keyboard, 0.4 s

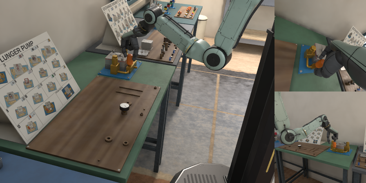R -9 548 1377, 0 100 0, -69 0 72, 27, tips 19 23 149, 20 86 150, 8 52 90, -13 49 79. Base. Camera 1458, 3 48 88, 100 -6 0

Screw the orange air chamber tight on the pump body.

> d1 f12 w19 z2
